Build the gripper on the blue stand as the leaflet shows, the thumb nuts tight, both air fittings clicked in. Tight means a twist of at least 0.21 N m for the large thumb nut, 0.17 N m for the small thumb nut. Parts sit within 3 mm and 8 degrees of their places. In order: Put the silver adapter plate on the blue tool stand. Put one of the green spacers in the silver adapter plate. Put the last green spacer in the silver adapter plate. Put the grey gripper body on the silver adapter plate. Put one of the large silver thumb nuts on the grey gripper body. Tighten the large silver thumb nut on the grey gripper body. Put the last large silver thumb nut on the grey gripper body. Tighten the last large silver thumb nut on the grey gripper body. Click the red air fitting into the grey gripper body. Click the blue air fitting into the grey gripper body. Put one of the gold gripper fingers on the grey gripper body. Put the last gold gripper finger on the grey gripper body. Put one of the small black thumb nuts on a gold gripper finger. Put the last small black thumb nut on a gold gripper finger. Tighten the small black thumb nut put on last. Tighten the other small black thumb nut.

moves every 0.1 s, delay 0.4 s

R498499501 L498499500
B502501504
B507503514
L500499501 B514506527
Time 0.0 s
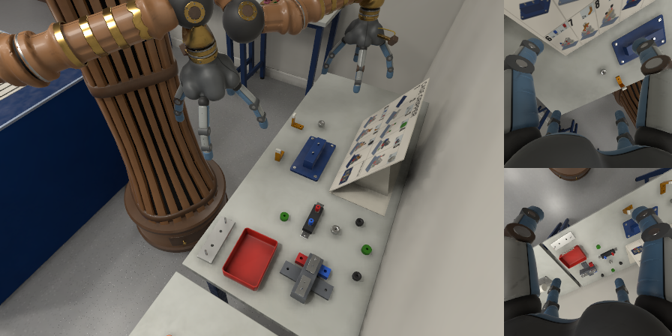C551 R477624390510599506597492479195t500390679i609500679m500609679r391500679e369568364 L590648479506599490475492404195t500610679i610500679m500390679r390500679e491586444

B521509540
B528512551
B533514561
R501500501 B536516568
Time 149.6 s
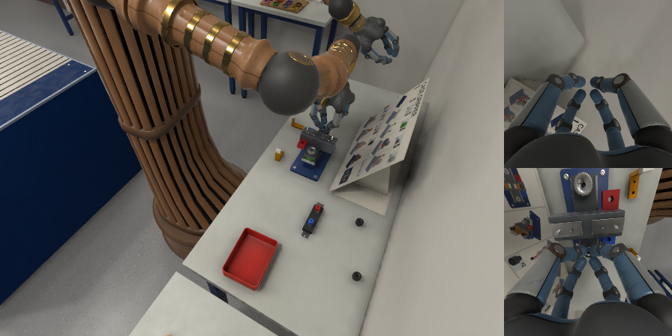C551 R564679446500600500465500594014t500483679i517500679m500517679r483500679e512576361 L631653514579561491533470590019t500519679i520500679m500481679r481500679e539588615

R499499499500452500500e504492504
R498499500501453500500
R498499499500453500500e504491504
R498499499500452500500
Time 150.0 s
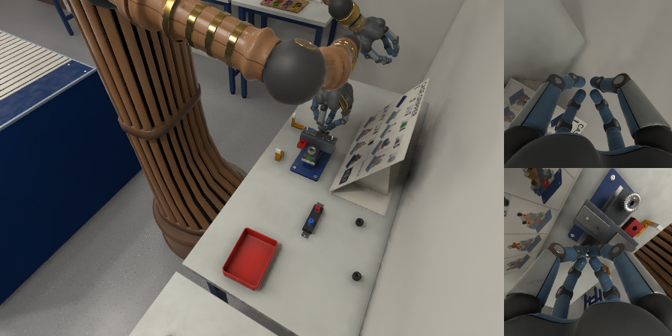C551 R564679446500600499412500547014t500483679i517500679m500517679r483500679e514571362 L631653514579561491533470590019t500519679i520500679m500481679r481500679e539588615

R499499500500452500500e506485507
R499499499500453500500e506484507
R499499500501456500500
R498505500501473500500
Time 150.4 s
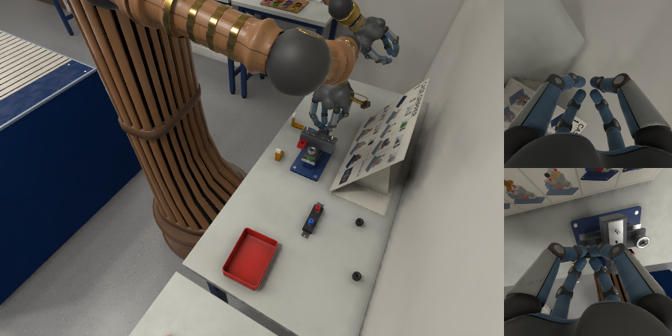C551 R564679446500600500403500476014t500483679i517500679m500517679r483500679e515567363 L631653514579561491533470590019t500519679i520500679m500481679r481500679e539588615

R499508499500494500500
R499506499500519500500
R499505499500538499500
R499504499500547499500
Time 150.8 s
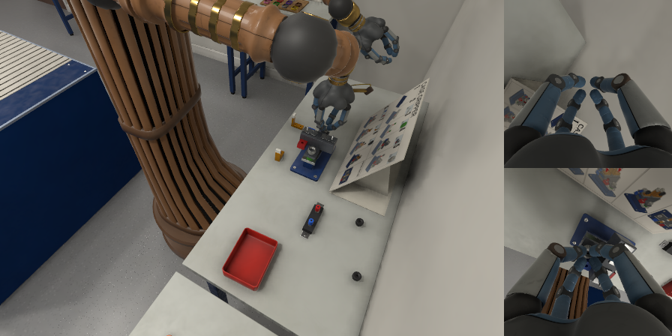C551 R564680446500600500433500426014t500483679i517500679m500517679r483500679e516564365 L631653514579561491533471590019t500519679i520500679m500481679r481500679e539588615

R499504499500549500500
R499504499500549500500i500501500m498501501
R499504499499549500500e498514501
R499504499499549499500e498510500
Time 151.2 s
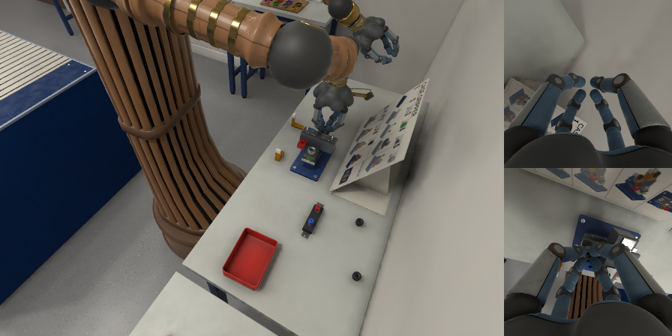C551 R564681446500600500407500463014t500483679i517499679m501516678r483500679e515568364 L631653514579561491533470590019t500519679i520500679m500481679r481500679e539588615

R499504499500549499500m497501501e498513501
R499505499500549500500e497514500
R499504499500549500500e497516501
R499504499499549499500r499499501e496517500
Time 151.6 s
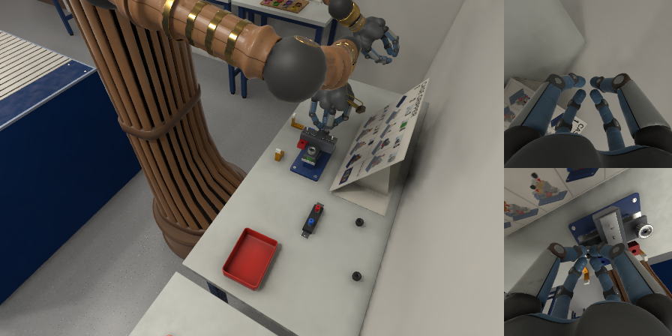C551 R564681446499600500403499525014t500483679i517500679m501517679r483501679e514572363 L631653514579561491533470590019t500519679i520500679m500481679r481500679e539588615

R499504499499549499500m496501501e497515501
R500504499500549500500e497516502
R500504499500543500500i499500500e497514502
R499504499499525500500
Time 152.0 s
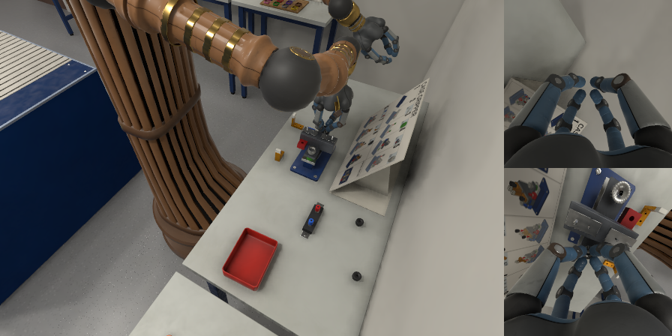C551 R564681446500600500452500588014t500483679i517500679m501516679r484500678e512578361 L631653514579561491533470590019t500519679i520500679m500481679r481500679e539588615

Rm495502501
Rr498500502
hold
R499504499500507499500i498500500r497501502
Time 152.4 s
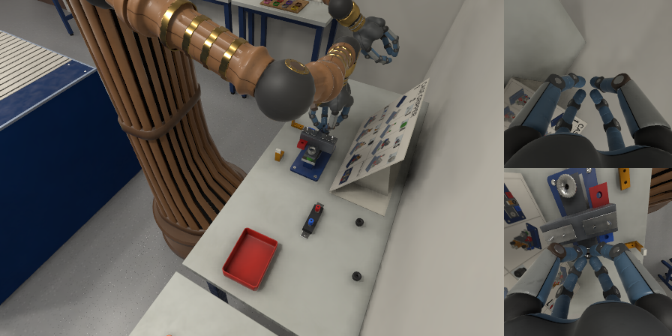C551 R564681446499600500507500600013t500483679i518500679m501516679r484499678e510582361 L631653514579561491533470590019t500519679i520500679m500481679r481500679e539588615

R499505499500525499500m497502501
R499505499500541500500i498501499m499502501e496515501
R499505498500548500500i498502499m502501500r496501501e496516502
R499505499500551500500m503499500e494519502
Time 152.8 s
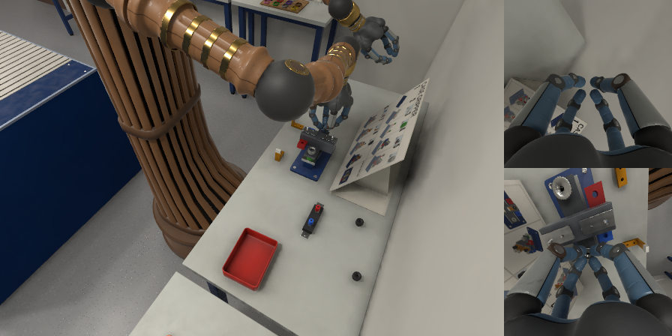C551 R564681446500600500509500600014t500483679i518500679m498517679r485499679e510582361 L631653514579561491533470590019t500519679i520500679m500481679r481500679e539588615

R499504499500551500500e493521502
R499504499500551500500i497503499m503499499r496500502e493522503
R499504499500551500500m503499499r496500502e493521503
R499504499499551499500e493521504
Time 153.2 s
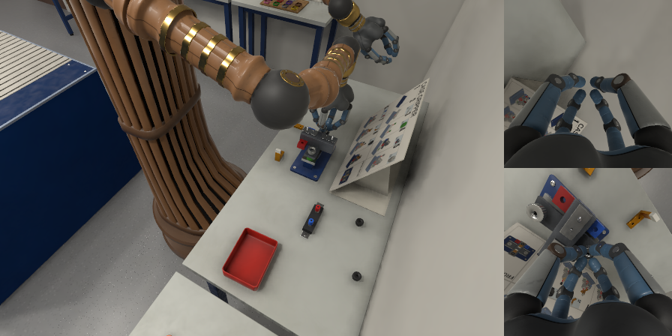C551 R564681446500600500570500571015t500483679i517499679m498518679r484500678e508588361 L631653514579561491533470590019t500519679i520500679m500481679r481500679e539588615

R499504499499551499500i498504499m502499500e493521505
R499504498500551500500r500500501e492522505
R499504498500552500500t500499500r501500500e491523506
R499504499499552499500i498503500e491523507
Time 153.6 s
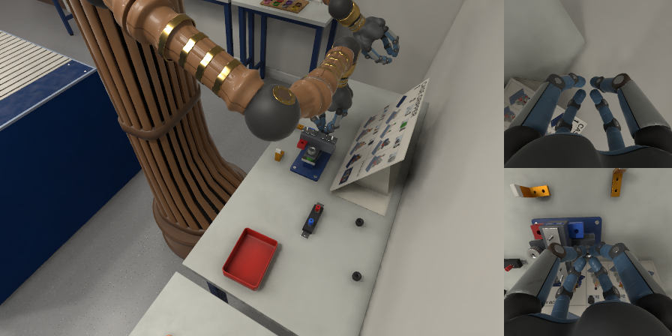C551 R564681446500600500600500504014t500483679i517499679m500517679r481500680e505596361 L631653514579561491533470590019t500519679i520500679m500481679r481500679e539588615

R499504499499551499500e491523508
R499504499500551500500i499503500r502500499e491523509
R498504499500551500500r503500499e490524510
R498504499499552500500t500500501i500504501e490524511
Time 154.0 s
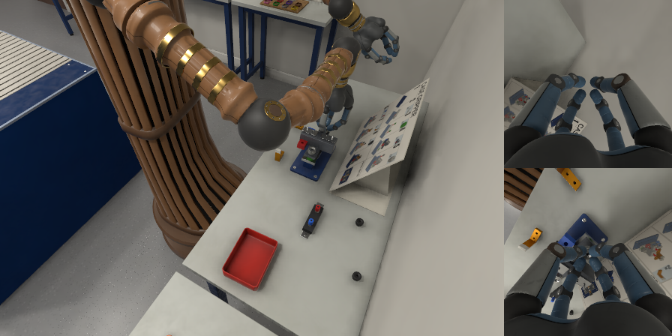C551 R564681446500600500575500434014t500483679i516500678m500517679r481500680e501605363 L631653514579561491533470590019t500519679i520500679m500481679r481500679e539588615

R498504499499552500500r504500498e490525513
R498501499499539500500i501504501e493518510
R498496499499519500500r505499498
R499495499500492500500r504499498
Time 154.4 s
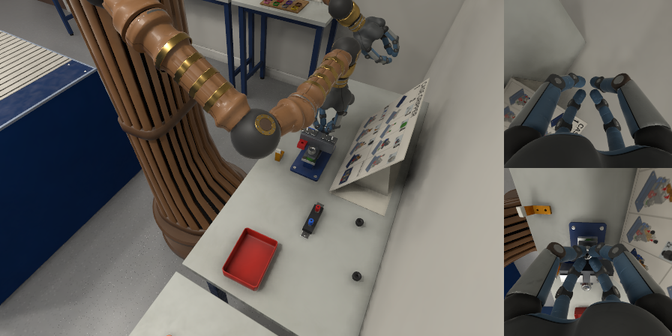C551 R564681446500600500508500400014t500483679i515500678m500517679r480500680e496614366 L631653514579561491533470590019t500519679i520500679m500481679r481500679e539588615

R499496500500466499500i501499500m499500500r501500499e509482493
R498497500500452499500i501497500r499500500e512475491
R498498500500449500500
R499499499500450500500t500500499e511478493
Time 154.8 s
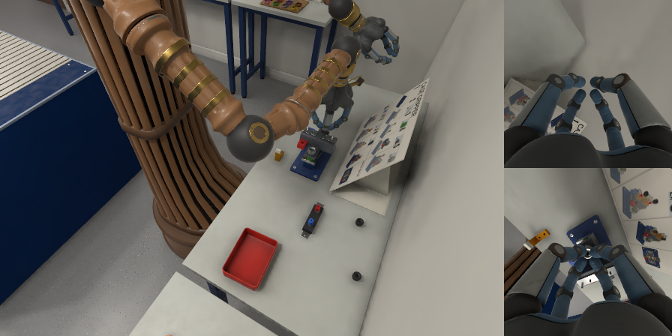C551 R564680446499600500481500402014t500483679i516503679m501517679r484500679e495618368 L631653514579561491533470590019t500519679i520500679m500481679r481500679e539588615

R499500499500450500500i500499500
R499499499501450501500e511478495
R498499500501451501500
R499499499500451500500e509479497
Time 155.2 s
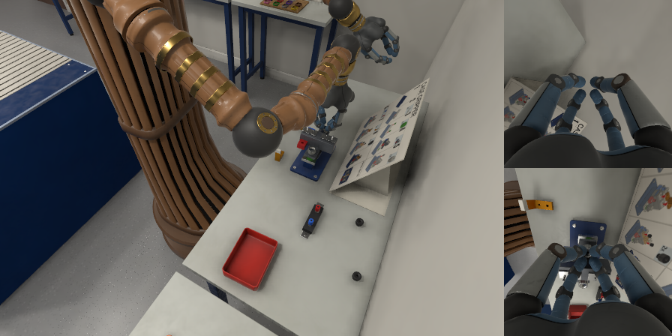C551 R564679446500600499552499415014t500483679i517501679m500517679r484500678e499608364 L631653514579561491533470590019t500519679i520500679m500481679r481500679e539588615

R498499499500450500500
R499498499500450500500e509480499
R499499500501450500500
R499499500501450500500e508482500
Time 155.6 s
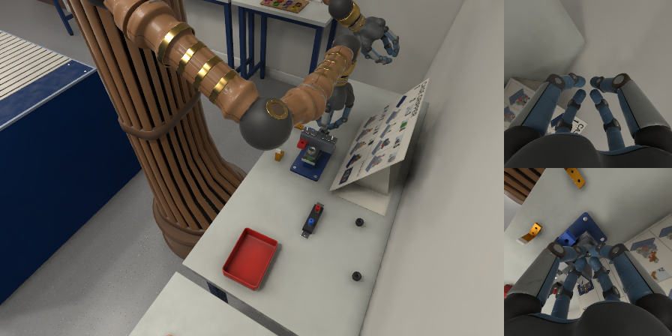C551 R564680446500600500596500474014t500483678i517500679m500517679r484500678e503599361 L631653514579561491533470590019t500519679i520500679m500481679r481500679e539588615

R498499499500451501500
R499499499500452500500e508483502
R499500500500453500500
R498499500500453500500
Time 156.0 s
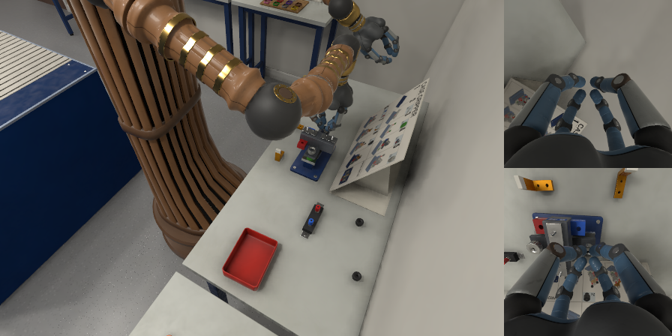C551 R564679446500600500588500547014t500483678i517500679m500517679r484500678e506591360 L631653514579561491533470590019t500519679i520500679m500481679r481500679e539588615

R498499499500452500500e507486503
R498499499500452500500
R499499499500453500500e506486503
R498499500500453500500
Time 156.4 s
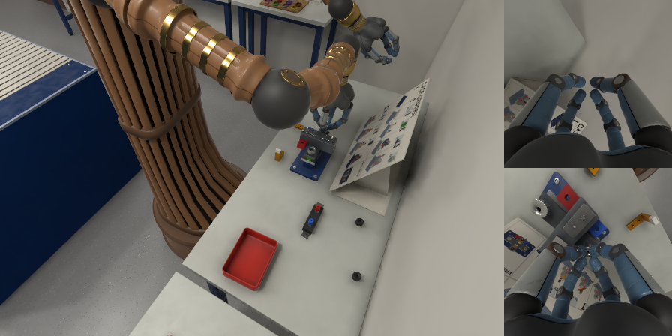C551 R564679446500600500534500594014t500483678i517500679m500517679r484500678e509584361 L631653514579561491533470590019t500519679i520500679m500481679r481500679e539587615

R499499500500452500500e505488503
R498500500500452500500
R499499499500453500500e505490504
R499498499500453500500
